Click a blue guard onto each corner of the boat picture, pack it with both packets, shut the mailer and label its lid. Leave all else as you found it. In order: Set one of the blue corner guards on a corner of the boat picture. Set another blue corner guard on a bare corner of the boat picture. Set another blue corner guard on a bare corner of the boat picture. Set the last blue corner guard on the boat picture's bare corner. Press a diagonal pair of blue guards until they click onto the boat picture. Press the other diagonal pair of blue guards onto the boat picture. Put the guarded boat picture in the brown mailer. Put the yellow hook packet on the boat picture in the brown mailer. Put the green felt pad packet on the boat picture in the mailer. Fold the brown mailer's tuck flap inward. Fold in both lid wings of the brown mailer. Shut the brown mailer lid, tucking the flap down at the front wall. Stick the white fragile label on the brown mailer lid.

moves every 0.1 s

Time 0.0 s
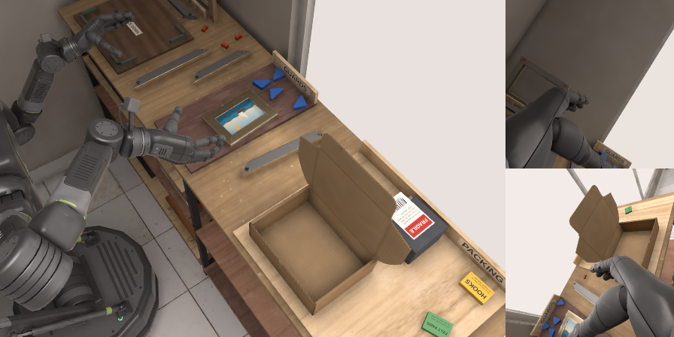C556 R470711419542537583581526448096t515488623i521606624m504606625r487607622l472604602e416672319 L407733519598508481479541411096t515512623i521394624m504394625r487393622l472396602e310801488

R500499501
Lm500502500
Li498500500m500519499r500511501l500502501
L500499501i496500500m500544485r500542494l502524507
R500500500 Li495500500m502556462r502564467l506554496
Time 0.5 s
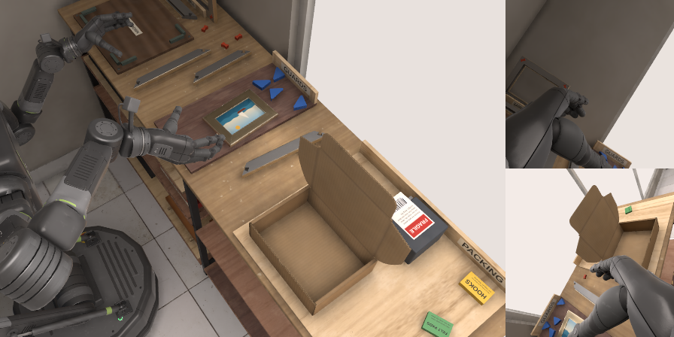C556 R470711419542536583581526448096t515488623i521606624m504606625r487607622l472604602e416672319 L407733519598508481479541411086t515512623i518395624m504427618r487421620l473410608e310801488

Lm502542456r503552448l507562468
Li498500500m502519468r502525456l504539454
Ll502512462
Lm500501494r500500495
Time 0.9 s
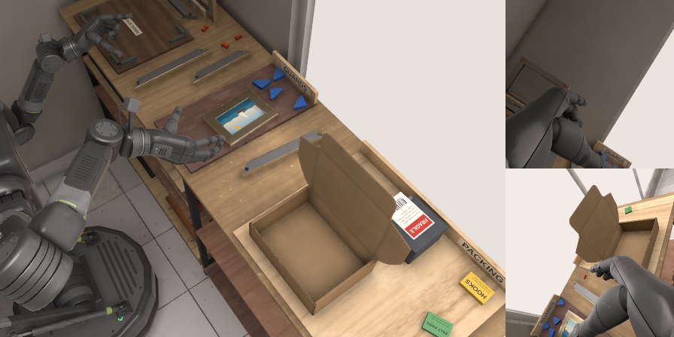C556 R470711419542536583581526448096t515488623i521606624m504606625r487607622l472604602e416672318 L407733519598508481479541411071t515512623i516395624m506457579r490461571l478461563e310801488

Lm500500495r500499495l501499494
Rm500498500
Ri498500500m500481499r500489501l500498501 Ll500500499
Ri496500500m500456485r500458494l502476507
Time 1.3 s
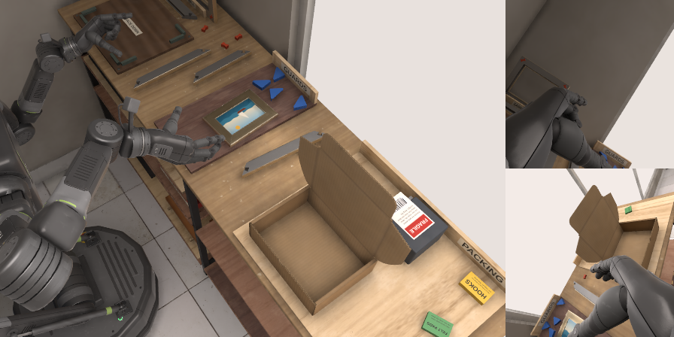C556 R470711419542536583581526448096t515488623i520606624m504595625r487600622l472603603e416672318 L407733519598508481479541411072t515512623i516395624m506457574r490460567l479461560e310801488

Ri495500500m502444462r502436467l506446496
Rm502458456r503448447l507438468
Ri498500500m502481468r502475456l504461454
Rl502488462
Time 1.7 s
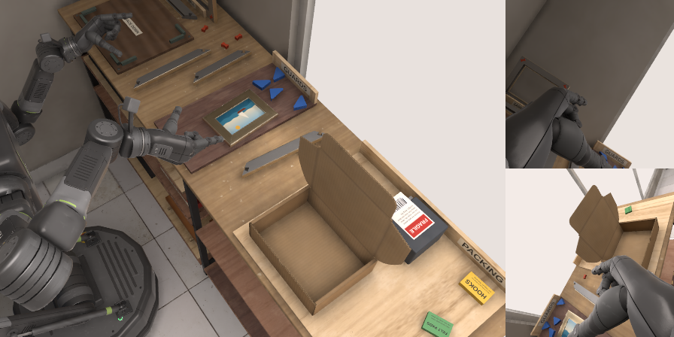C556 R470711419542536583581526448072t515488623i516604624m506544580r490539572l478538570e416672318 L407733519598508481479541411072t515512623i516395624m506457574r490460567l479461560e310801488

Rm500499493
Rm500500495r500501495l501501494
B503499505
Rl500500499 B510498518
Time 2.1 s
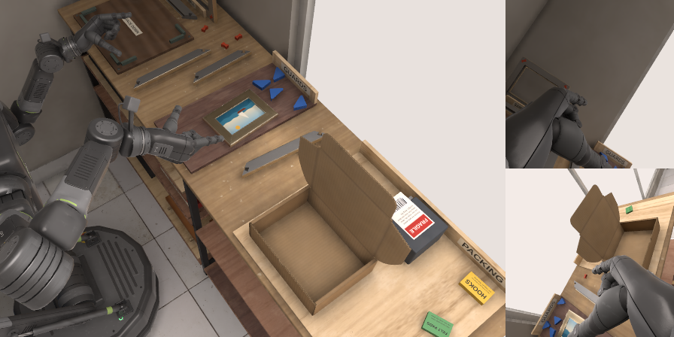C556 R470710420541536584582525449072t515488623i516605624m506544574r490540567l479539560e417672319 L406732520598508482481541411072t515512623i516395624m506457574r490460567l479461560e310801488

B519497536
B528496551
B534495561
B536495564
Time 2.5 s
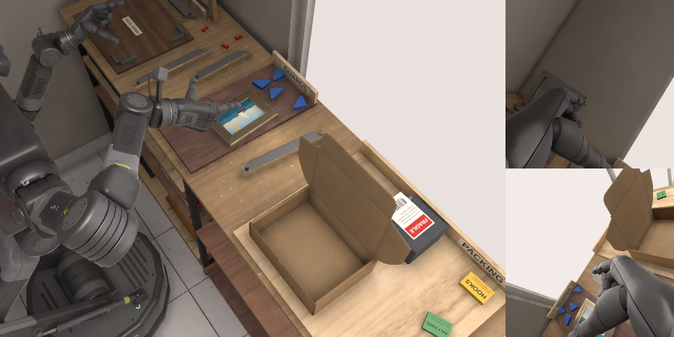C556 R479711447527537589589526462072t515488623i516605624m506544574r490540567l479539560e440672336 L400733535600508498495540409072t515512623i516395624m506457574r490460567l479461560e309801488

B534496562
B531496556
B524497545
B515498528
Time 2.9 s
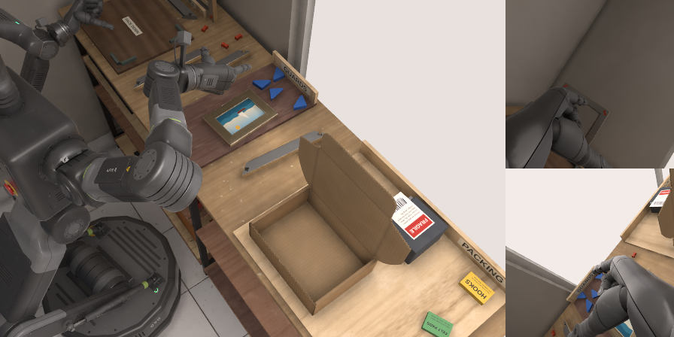C556 R483711474513537592594526476072t515488623i516605624m506544574r490540567l479539560e463672359 L391733549599508513509540409072t515512623i516395624m506457574r490460567l479461560e308801488

hold
hold
hold
hold
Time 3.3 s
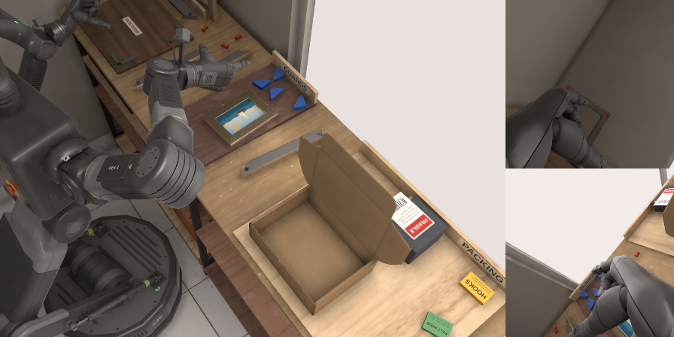C556 R482710474513536592594525477072t515488623i516605624m506544574r490540567l479539560e465672362 L390732548599508514510541409072t515512623i516395624m506457574r490460567l479461560e308801488

hold
hold
hold
hold
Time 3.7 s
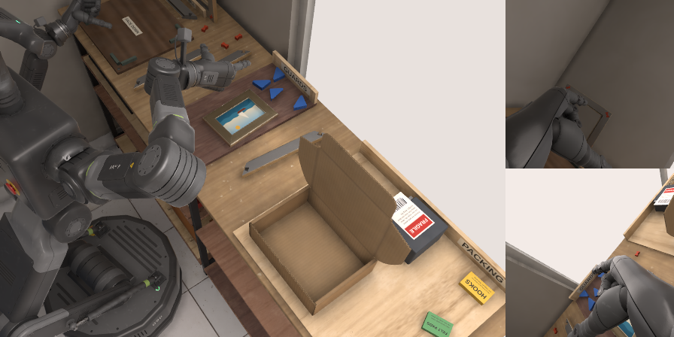C556 R483711475512537592594526477072t515488623i516605624m506544574r490540567l479539560e465672362 L390733549599508514510541409072t515512623i516395624m506457574r490460567l479461560e308801488

hold
R500500500 L500501500
R501507501e502507501 L500507501e507509497
R501516502e504517502 L501516502e513519496
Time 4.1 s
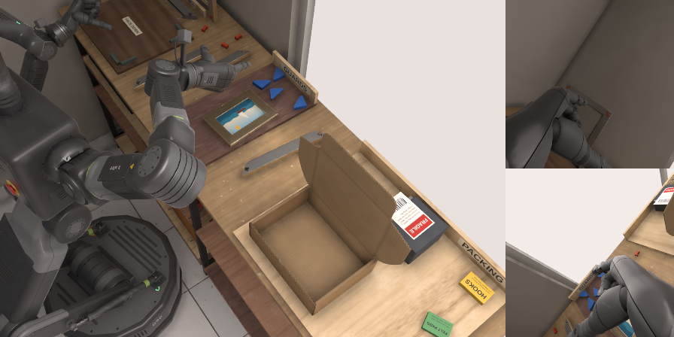C556 R483713475513537592594526477072t515488623i516605624m506544574r490540567l479539560e465673362 L390735549599508514510541409072t515512623i516395624m506457574r490460567l479461560e309802487

R501522502e505525502 L501522502e515527497
R501520502e504526500 L501520501e513526499
R499513500e502520498 L499514500e511520500
R498504499 L498504499e509510500
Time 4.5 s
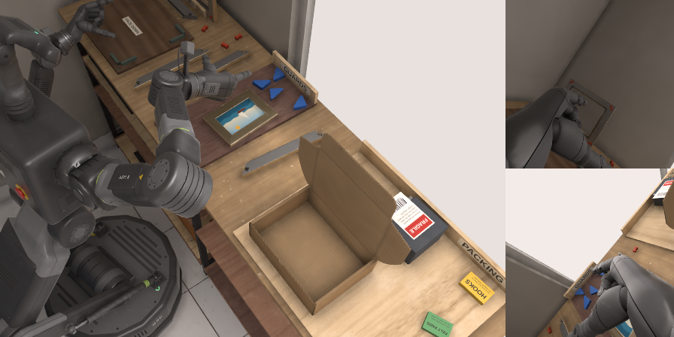C556 R483720475512537592594526477072t515488623i516605624m506544574r490540567l479539560e467683363 L390742549599508514510540409072t515512623i516395624m506457574r490460567l479461560e314812486

Le505503499
hold
R500500500
hold
hold
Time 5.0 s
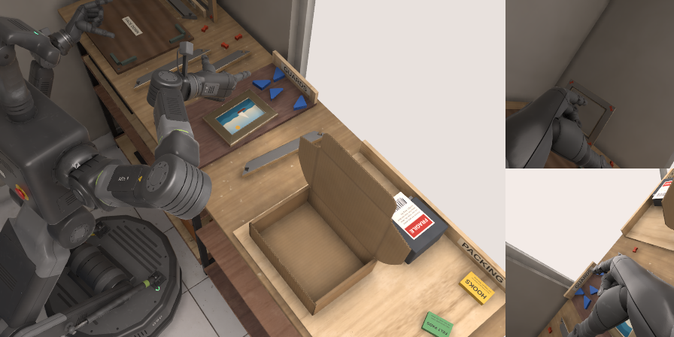C556 R483720475513536592594526477072t515488623i516605624m506544574r490540567l479539560e467683362 L390742549599508514510541409072t515512623i516395624m506457574r490460567l479461560e316813486

hold
R500501499500500502500
R500503497501501505500e499501497
R501506495502502509500e497501494
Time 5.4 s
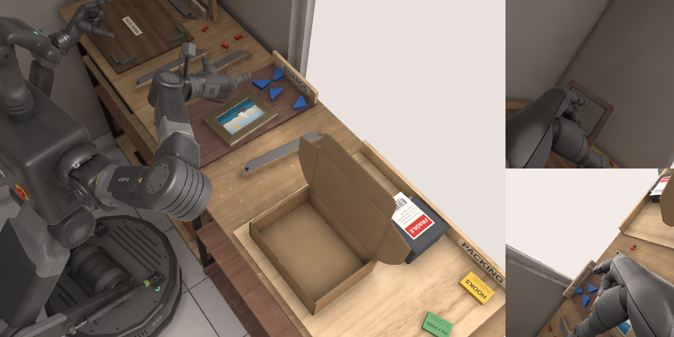C556 R483721474512536592592530477072t515488623i516605624m506544574r490540567l479539560e467684361 L390742549599508514510541409072t515512623i516395624m506457574r490460567l479461560e315813485

R501509493502503512500e497502492
R501512491503504516500e497505489
R500512490505504519500e496506486
R499513490507505523500e495508484
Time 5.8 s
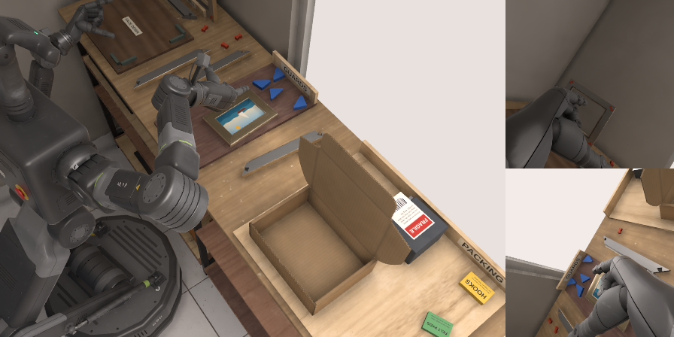C556 R483726470508533594581553474072t515488623i516605624m506544574r490540567l479539560e465686357 L390742549599508514510541409072t515512623i516395624m506457574r490460567l479461560e315813485

R497512490509506527500e495510483
R495511491511507531500e495512481
R494508492514507534500e495514480
R493506494517508536500e495516480
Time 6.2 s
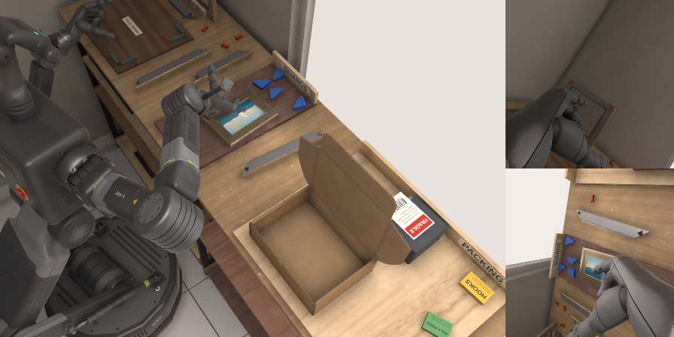C556 R481729466506519598547586481072t515488623i516605624m506544574r490540566l479539560e463690349 L390742549599508514510541409072t515512623i516395624m506457574r490460567l479461560e316813486

R492501496519509538500e496518480
R493496498521510540500e497521481
R495490499524511542500e497523481
R499486500526512544500e499526484
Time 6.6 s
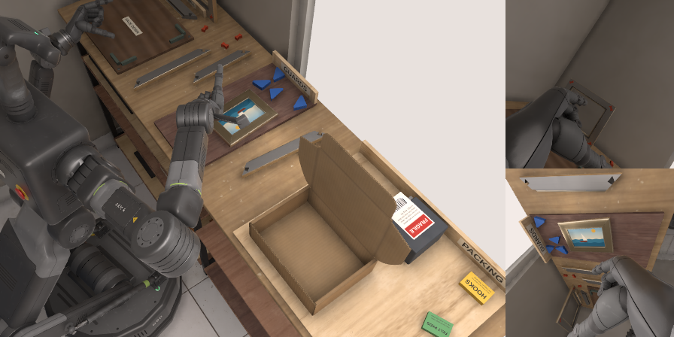C556 R479726465517493598490599509072t515488623i516605624m506544574r490540566l479539560e462699341 L390742549599508514510541409072t515512623i516395624m506457574r490460567l479461560e315813486

R504482501526512545500e501527485
R511481500527513546500e502528488 L500500501
R517481499527514547500e503528490
R523484498526515548500e504527492
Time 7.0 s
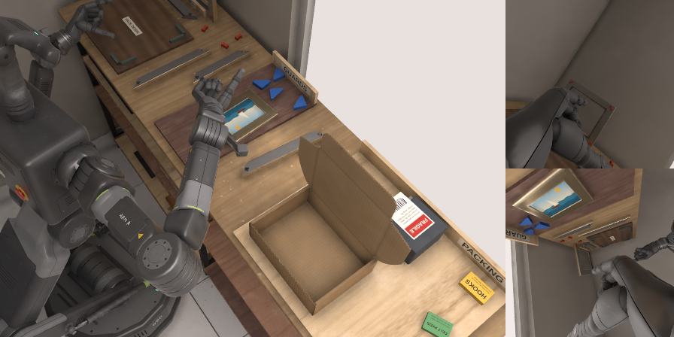C556 R485718464546478586439563548072t515488623i516605624m506544574r490540566l479539560e462709336 L390742549599508514510541409072t515512623i516395624m506457574r490460567l479461560e316813486

R527490497525515548500
R530497497522515547500
R531504497520516546500
R531512497517516546500
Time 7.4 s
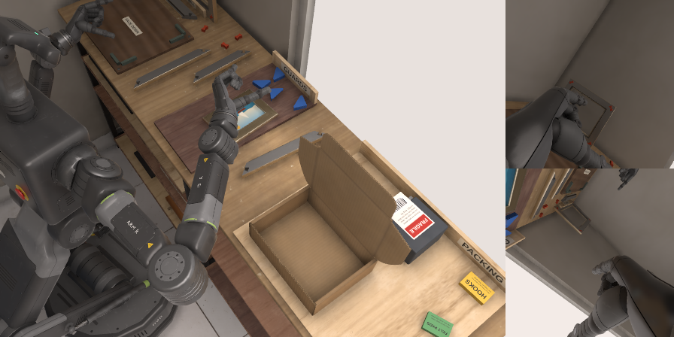C556 R499719461573496568432497573072t515488623i516605624m506544574r490540566l479539560e465720335 L390742549599508514510541409072t515512623i516395624m506457574r490460567l479461560e315813486

R528520498514515544500e509521505
R524526500511513542500e510521506
R519531502508512540500e510517507
R515535502505512539500e509512507
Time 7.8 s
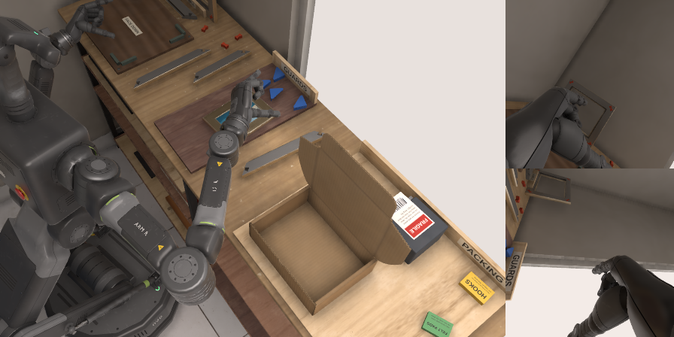C556 R509732461576533555463453580072t515488623i516605624m506544574r490540566l479539560e469728338 L390742549599508514510541409072t515512623i516395624m506457574r490460567l479461560e315813485

R509535503502511535500e509510507
R504535504501510532500e510510508
R500533503500508529500e508508508
R497531503498507526500e507505507
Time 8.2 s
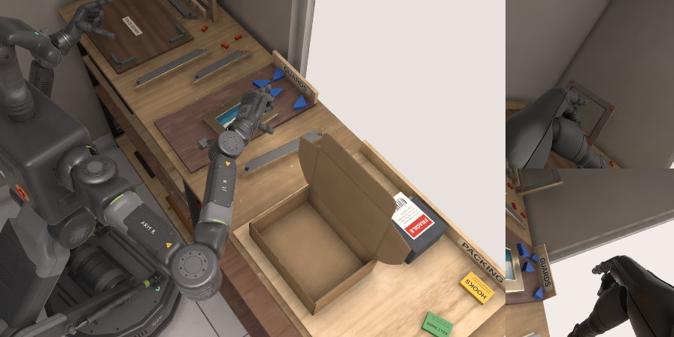C556 R510747461561564547497443582072t515488623i516605624m506544574r490540566l479539560e472732341 L390742549599508514510541409072t515512623i516395624m506457574r490460567l479461560e316813486

R495527502497506522500e507503507
R493523502497505518500e506502506
R494518502497504515500e504502505
R494514502498503511500e504501504
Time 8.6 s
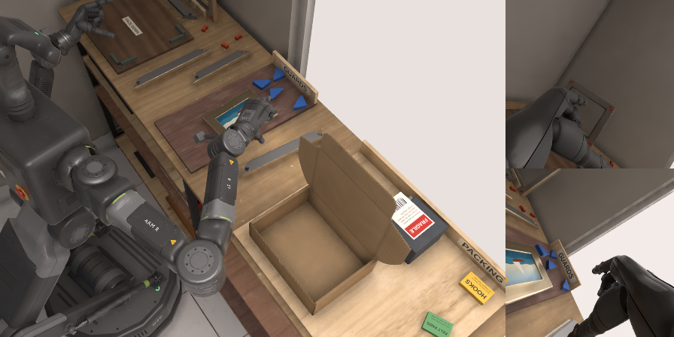C556 R508757462546579540517448584072t515488623i516605624m506544574r490540566l479539560e474733343 L390742549599508514510541409072t515512623i516395624m506457574r490460567l479461560e316813486

R496509501498502507500e502501503
R497504500499501504500e501500501
Re500500500
hold
R500499501
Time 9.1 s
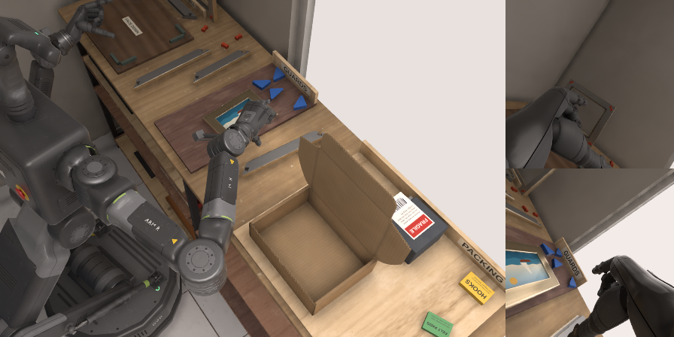C556 R507759461542582539521450584072t515488623i516605624m506544574r490540566l479539560e475733344 L390742549599508514510541409072t515512623i516395624m506457574r490460567l479461560e316813486

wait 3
R499499501
hold
hold
R508501512494501502500t500504501i500496501 L506510517504504506500t500496501i500504501
R517505524487503505500t500510501i500491501 L512520533508507512500t500490501i500509501
R520507532484504507500t500511501i500489501 L515526543510509515500t500489501i500511501
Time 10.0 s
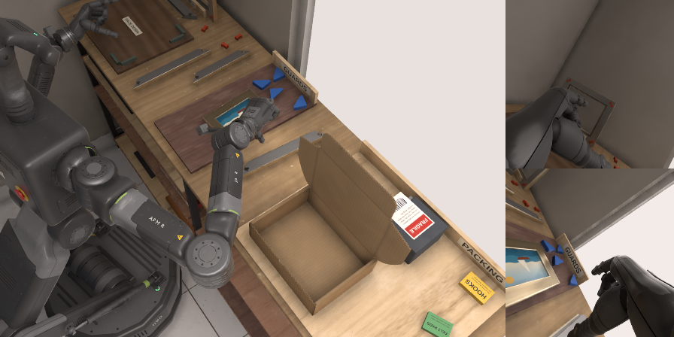C556 R510760465540586531524457587065t515492624i516601625m506544574r490540566l479539560e480734351 L393746554598516510502546411065t515508624i516399625m506457574r490460567l479461560e309810493

R521507531484504507500t500513500i500487500 L515526544510509514500t500487500i500513500
R521506528484504507500t500512500i500487500 L514524542510509514500t500488500i500513500
R521507527484505507500t500513500i500488500 L514524540510509515500t499487500i499512500
R521507528484505507500i500492500r500500499 L515523539510509515500t500491500i500508500r500500499
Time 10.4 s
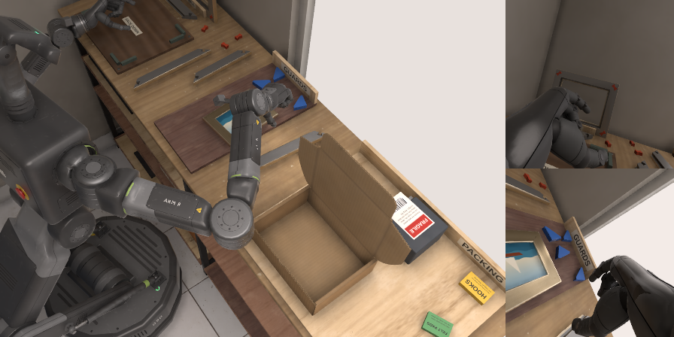C556 R518764477531595508532482593042t515508624i516584625m506544574r490540566l479539560e490736373 L399757572594535501480556420041t515492624i515416625m506457574r490460567l479461560e293794513

R521507528485504506500t501525497i501476497m500500498r500500497l500500498e511493556 L515523537510508514500t501475497i501524497m500500498r500500497l500500498e490454543
R521507528485504506500t500502500i500499500m501500500r500500499l501500500 L515517530511507513500t500498500i500501500m501500500r500500499l501500500e503467533
R522507527485504506500i499504500m500500501r500500501 L516510518512507512500m500500501
R521508527484504507500i499511501m500500501l500500501 L520499502514508511500r500500501l500500501
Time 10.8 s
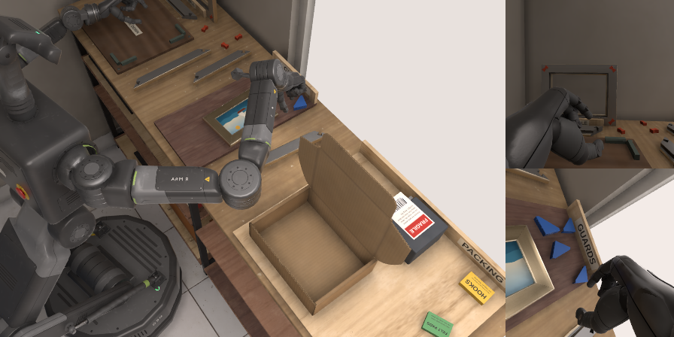C556 R527768488521596485538506592028t515517624i516577625m506543574r490540565l479539559e493733397 L405766584585552498460562432028t515483624i515423625m507457574r490460565l479461559e293779527

R520507525486504506500 L523491489516508509500r500500501
R512504515491503503500 L525484479517507508500
R505500505 L525481473518507507500
L525479470518507507500
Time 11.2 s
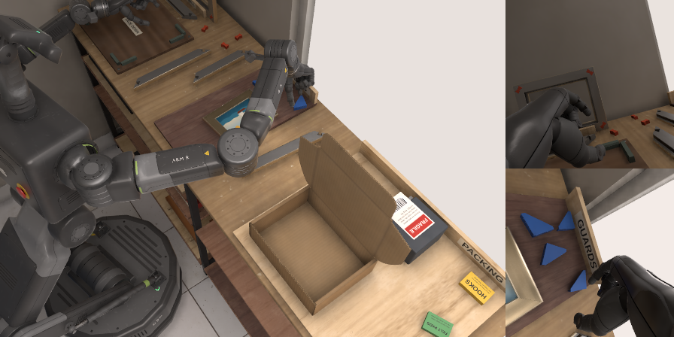C556 R532770495515594470541522589034t515513624i515580625m506544574r490540566l478539560e491731414 L415762578578562502446570452034t515487624i515419625m506457575r490460566l478461559e299777532

L525479470518507507500
L524480473517507506500
L523482473516507507500
L518484472516507508500
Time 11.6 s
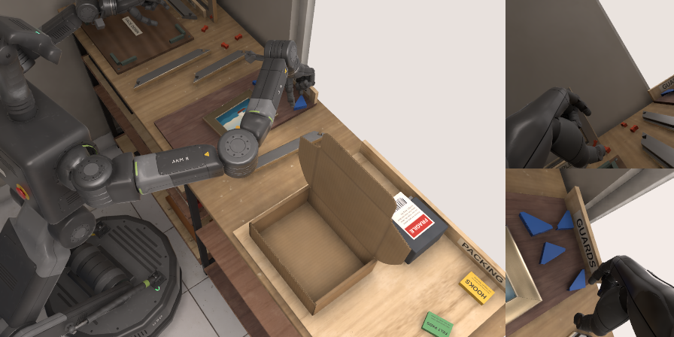C556 R532770494515594471541521589034t515513624i515580625m506544574r490540566l478539560e491731414 L425754567572568511435572476034t515487624i515419625m506457575r490460566l478461559e308774537

L512488471516506509500
L504493470515505510500
L498498469515505511500
R499499499 L491501469515505513500
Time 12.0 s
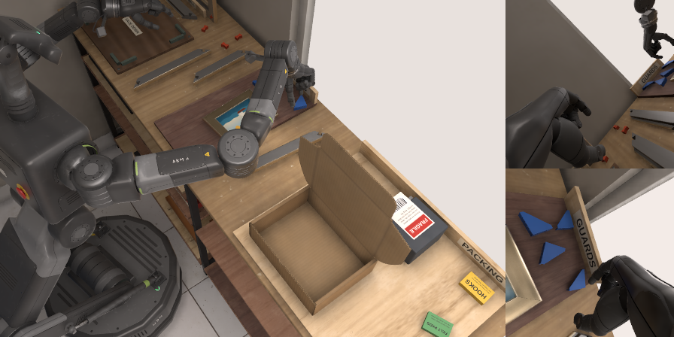C556 R532770494515594471541521589034t515513624i515580625m506544574r490540566l478539560e491731414 L428752556563574522424565497034t515487624i515419625m506457575r490460566l478461559e311770540

L487505469514504514500
L485506468513503514500
L485507468513503514500
L485506468513504514500
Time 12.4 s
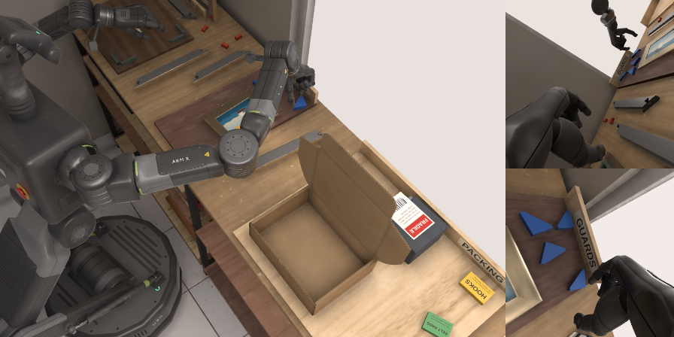C556 R532770494515594471541521589034t515513624i515581625m506544574r490540566l478539560e491731414 L422755543549580534413548512034t515487624i515419625m506457575r490460566l478461559e310765542

L486506470512504514500
L490504481508502509500
hold
hold
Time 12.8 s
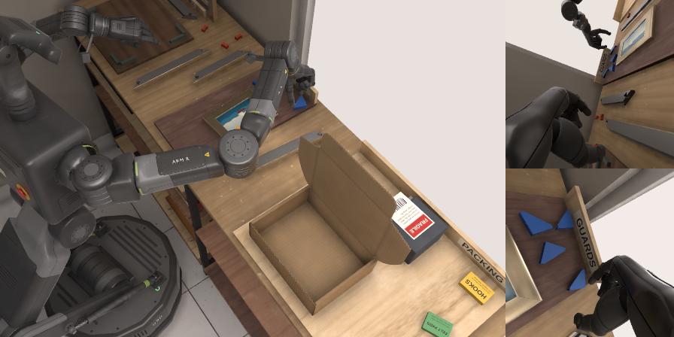C556 R532770494515594471541521589034t515513624i515580625m506544574r490540566l478539560e491731414 L418757536540581543408534520034t515487624i515419625m506457575r490460566l478461559e312763543

hold
hold
hold
R499498498 L499497498
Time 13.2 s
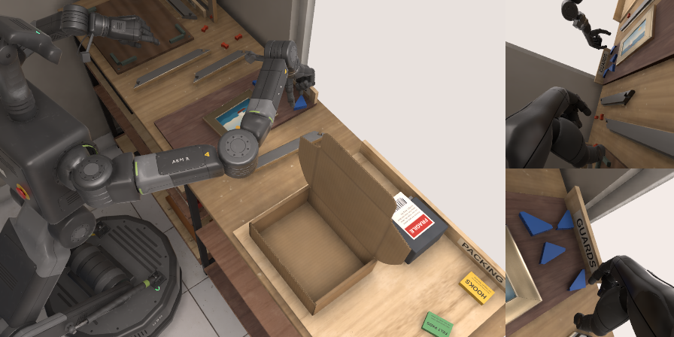C556 R532770494515594471541521589034t515513624i515580625m506544574r490540566l478539560e491731414 L418757536540581542408534520034t515487624i515419625m506457575r490460566l478461559e312763543

hold
R499498498
hold
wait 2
R499507500
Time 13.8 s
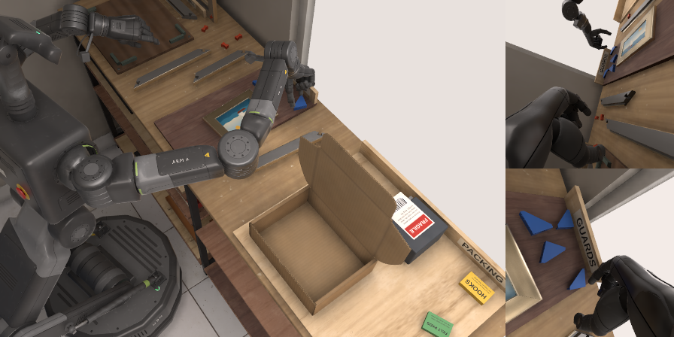C556 R532770494515594471541521589034t515513624i515580625m506544574r490540566l478539560e491731413 L418756535540581542408535520034t515487624i515419625m506457575r490460566l478461559e312762543

R500515499
R501519499
R501516499
R500512500
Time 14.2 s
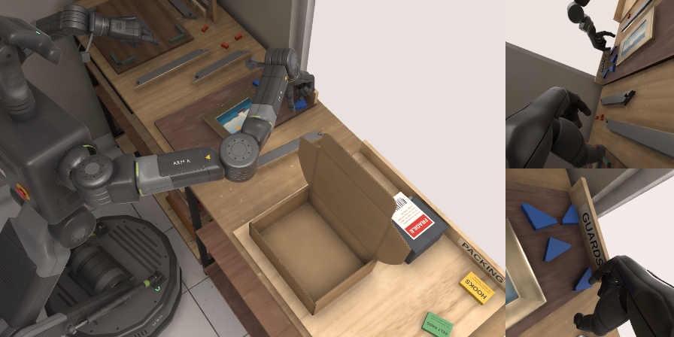C556 R533777494515594471541521589034t515513624i515581625m506544574r490540566l478539560e491734413 L418756535540581542408534520034t515487624i515419625m506457575r490460566l478461559e312762543

R498508499 L499499499
R494504500
R490503500
R489503501
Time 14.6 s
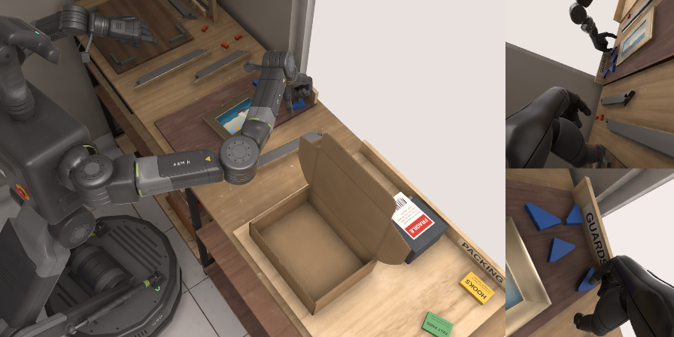C556 R531778494516595472541520589034t515513624i514580625m506543574r490540566l478539560e491735412 L417756535540581542408535520034t515487624i515419625m506457575r490460566l478461559e312762543

R489501501
R492494501i501502501e499494500
R495486502499499500500
R493484512499495498500
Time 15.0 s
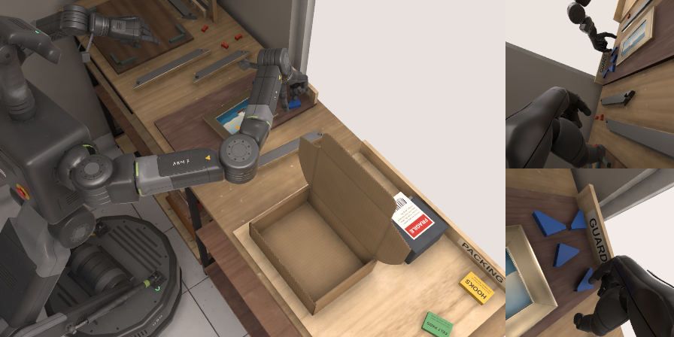C556 R528776495516594471541520589035t515513624i515581626m506544574r490540566l478539560e491733412 L418756535540581542408534520034t515487624i515419625m506457575r490460566l478461559e312762543

R488489523498491495500
R484492532498488492500i500499500
R483494536498486491500
R483495537498485491500
